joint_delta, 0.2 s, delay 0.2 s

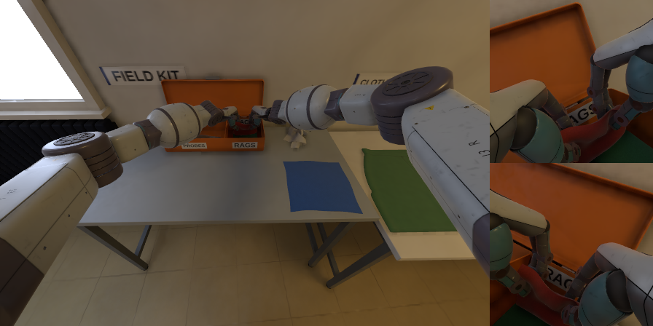R joints 114 18 -127 57 62 -8 73, 1026 -40 906, 23 30 -93, 94 18 29, 1, tips 23 49 152, 30 71 154, 6 71 153. L joints 96 24 -86 59 56 -26 44, 1023 45 903, 24 -29 -93, -94 16 -29, 0, tips 22 -49 152, 29 -70 154, 5 -70 152. Torso joints 482. Base. Head 0 45. Camera 196 -1 1448, 71 0 -71, 0 -100 0

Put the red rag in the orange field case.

R503502491511544497470499t501517493i499486494m500494497 L498505499510512487498499t502482493i500512496m500503499 B500500500
